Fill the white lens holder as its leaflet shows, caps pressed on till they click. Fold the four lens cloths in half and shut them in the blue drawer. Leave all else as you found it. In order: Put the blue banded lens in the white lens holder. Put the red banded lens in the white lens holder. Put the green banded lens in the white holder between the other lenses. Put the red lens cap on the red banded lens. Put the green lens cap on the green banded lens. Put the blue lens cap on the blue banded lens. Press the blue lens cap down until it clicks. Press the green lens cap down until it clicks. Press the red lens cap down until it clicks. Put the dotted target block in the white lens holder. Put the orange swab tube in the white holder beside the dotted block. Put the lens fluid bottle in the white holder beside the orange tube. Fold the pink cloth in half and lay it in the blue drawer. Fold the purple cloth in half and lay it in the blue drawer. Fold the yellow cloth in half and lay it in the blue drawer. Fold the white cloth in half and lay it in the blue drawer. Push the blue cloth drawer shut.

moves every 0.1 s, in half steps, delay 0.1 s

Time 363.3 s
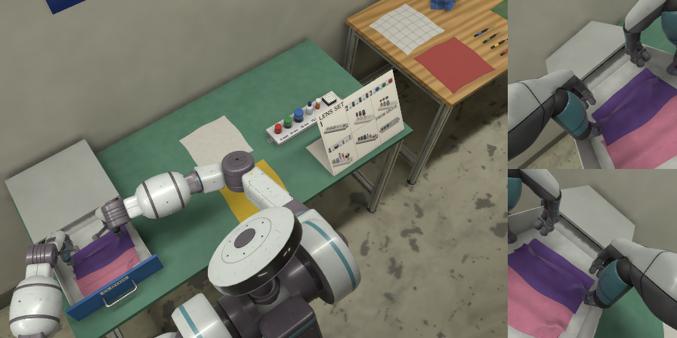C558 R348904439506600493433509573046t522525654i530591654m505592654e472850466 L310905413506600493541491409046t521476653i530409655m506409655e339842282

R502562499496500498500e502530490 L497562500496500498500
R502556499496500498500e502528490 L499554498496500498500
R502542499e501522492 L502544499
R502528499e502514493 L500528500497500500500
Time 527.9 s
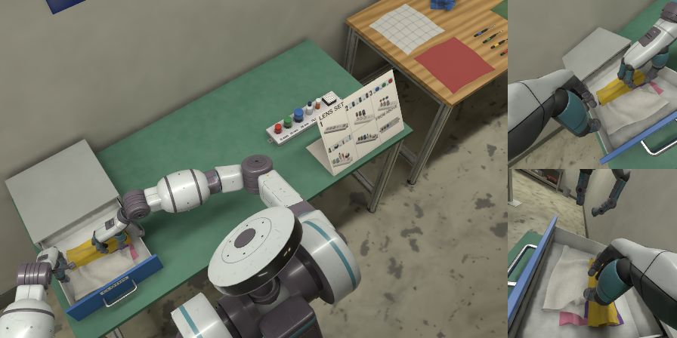C558 R348905421486598489404484475031t522533654i530583655m506584655e488862470 L320877387505600493547491412028t522466653i530418654m506417654e347816254

R499534498
R500522497
R500508497
hold
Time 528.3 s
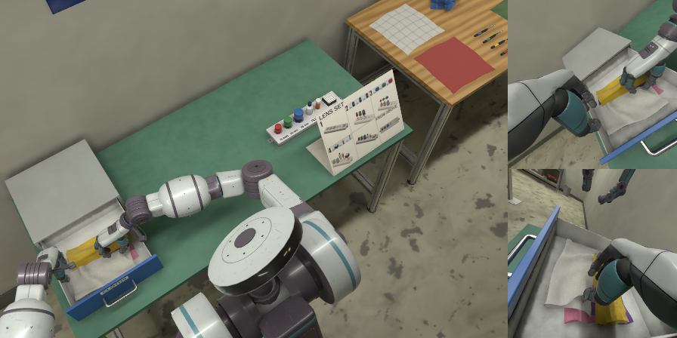C558 R348913420486598490405484475031t522533654i530583655m506584655e489867468 L320877387505600493547491412028t522466653i530418654m506417654e347816254

R500500500
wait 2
R500502500
R500504500
R499508498
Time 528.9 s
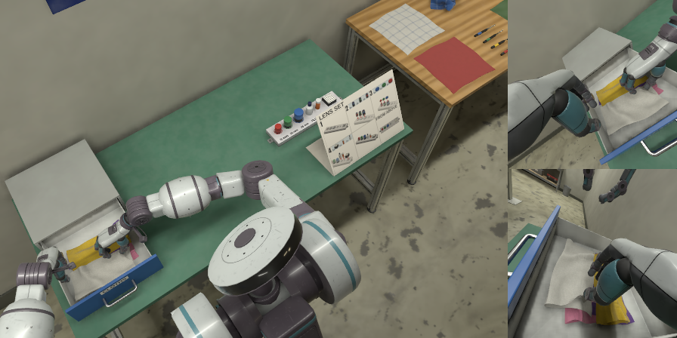C558 R348914420486598490405484475031t522533654i530583655m506584655e489867468 L320877387505600493547491412028t522466653i530418654m506417654e347816254

R499510498e497498500
R499512496
R499512496503502500500
R498512491
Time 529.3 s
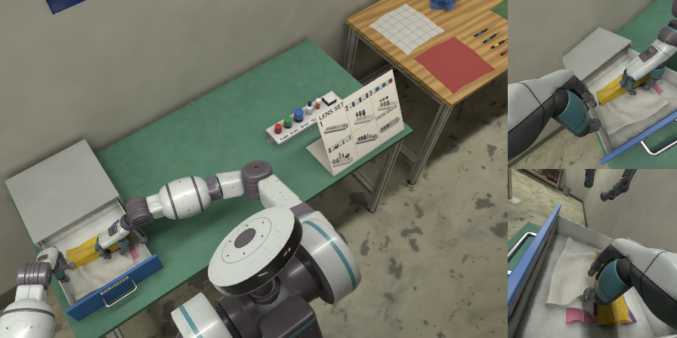C558 R347916420486598490404484475031t522533654i530583655m506584655e489867468 L320877387505600493547491412028t522466653i530418654m506417654e347816254

R498508488500500500500
R498508491
R499510496
R500510500
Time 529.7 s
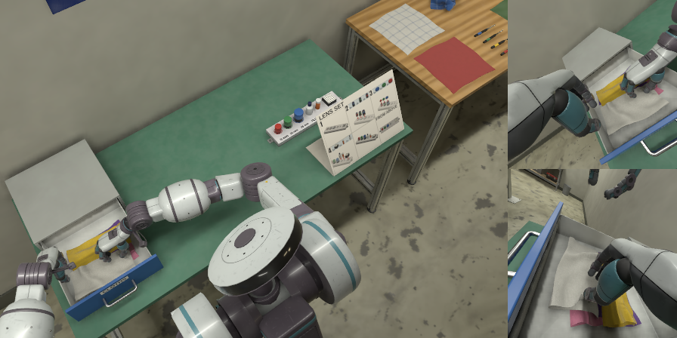C558 R347918418486598490404484476031t522533654i530583655m506584655e488868467 L320877387505600493547491412028t522466653i530418654m506417654e347816254

R500506500
hold
R500500500
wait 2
R501500502
R501500504
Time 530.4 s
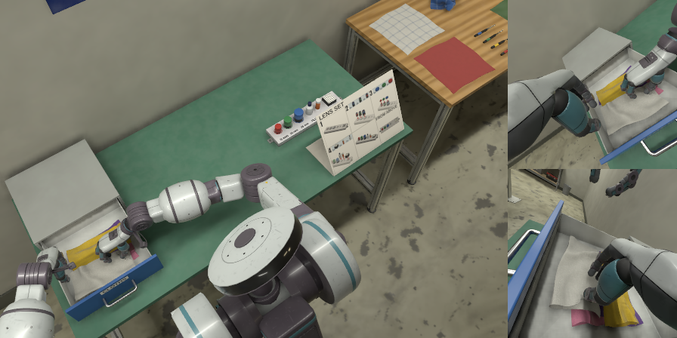C558 R347919418486598490404484476031t522533654i530583655m506584655e488869467 L320877387505600493547491412028t522466653i530418654m506417654e347816254

R503500510
R503500513
R504502515
R504502515
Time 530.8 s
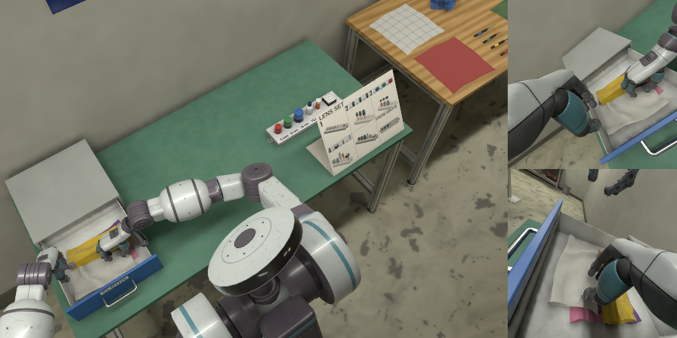C558 R348919420486598490404484476031t522533654i530583655m506584655e489869467 L320877387505600493547491412028t522466653i530418654m506417654e347816254

R504502515
R503502516
R503502516
R503502516
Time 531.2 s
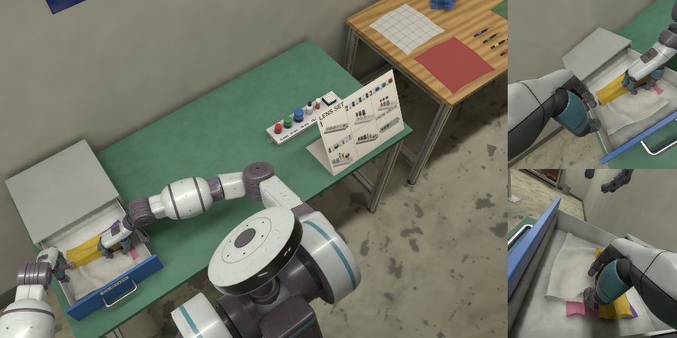C558 R348919423486598490404484476031t522533654i530583655m506584655e490869468 L320877387505600493547491412028t522466653i530418654m506417654e347816254

R503502510
R502502506
hold
hold
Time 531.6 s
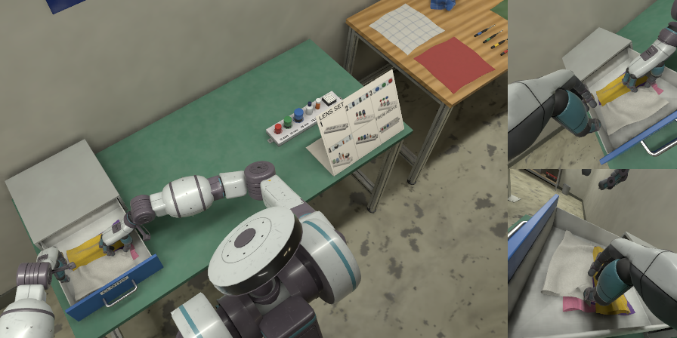C558 R349920425486598490404484476031t522533654i530583655m506584655e491869469 L320877387505600493547491412028t522466653i530418654m506417654e347816254

hold
R500492500t499498500i500502500m500502500 L503498495t500496500i500502500m500503500
R500480500t499494500i500505500m500505500 L507496489t500495500i500504500m500505500
R500460500t500491500i500509500m500508500 L511496481504500502500t500495500
R500444500t500489500i500510500m500510500e496468514 L514498476508502501500t500496500i500504500m500505500
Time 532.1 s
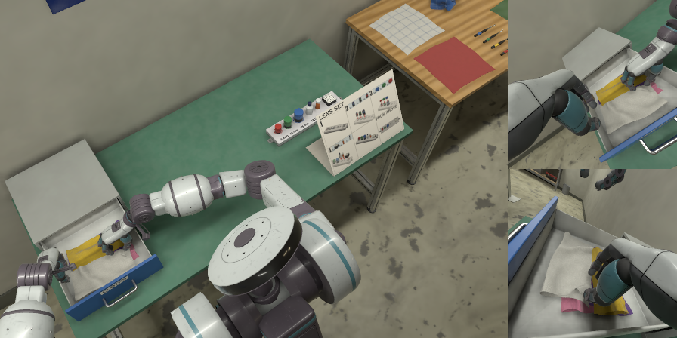C558 R349917425486598490404484476037t521530654i530587655m506587655e491868469 L321877385505600493547491412022t522463653i530420654m506421654e348816253

R501428502t500489500i500511500m500511500e497458518 L520500474513504503500t500496500i500504500m500505500
R505416503t500488500i500511500m500511500 L524502476514506504500t500496500i500504500m500505500
R511416504i500508500m500508500 L525504480515508506500t500496500i500504500m500505500
R513420507 L525504483517508505500t500496500i500504500m500505500
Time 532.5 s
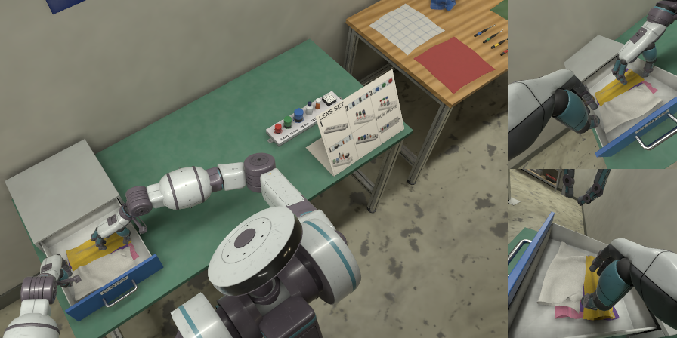C558 R350902426485598490404483476064t521516654i530600655m506600655e491861472 L325877381502600501545500411012t522458653i530425654m506427654e353814245

R520428512502506499500 L527506486517508505500t499496500i500504500m500505500e532500456
R529430520502512499500 L529508485517506505500t499496500i500504500m500505500
R542436530503514497500e535462531 L530506486517506505500t500496500i500504500m500505500
R551438538503516497500e546460532 L530506483515508503500t500495500i500505500
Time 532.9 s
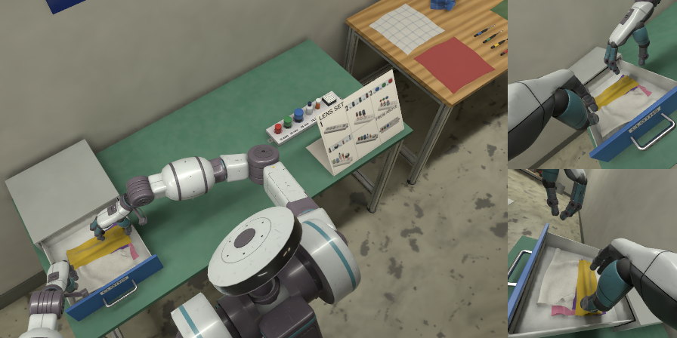C558 R355887429485599492403484481070t521513654i530603655m506603655e494854477 L331878378498599513540513409002t521453653i530430654m506433655e360813236

R560448542503516497500e555468530 L530508483515508503500i500505500
R564456541503516497500e558474527 L530508483517508505500t500498500i500501500
R564466538503516497500e559480525 L533510484517508505500t501494498i500504499m500502499
R563470537503516497500e559482522 L533510484517506505500t501489496i500507497m500504498
